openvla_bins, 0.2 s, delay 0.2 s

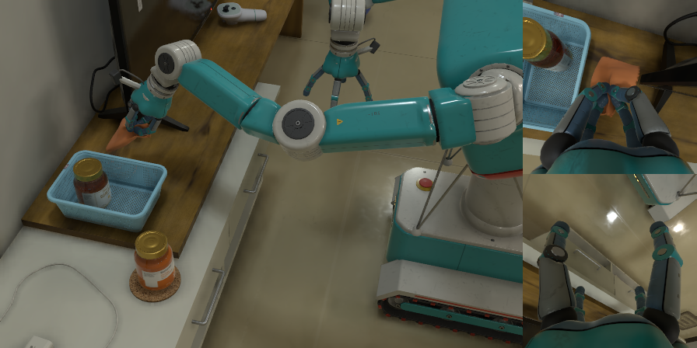R 175 -177 1519, -1 72 69, -25 67 -70, 126, tips 0 -73 123, 72 0 123, 0 72 123, -72 0 123. L -271 -104 1424, -52 55 65, -58 -79 20, 1, tips 0 5 123, 8 0 126, 0 -9 121, -8 0 120. Camera 1440, 1 -72 -69

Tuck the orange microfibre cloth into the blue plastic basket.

128 128 128 128 128 128 255 128 128 128 128 128 128 128 128 128 128 128 128 131 119 116 141 113 107 0 128 128 128 128 128 128 128 128 128 128 128 128
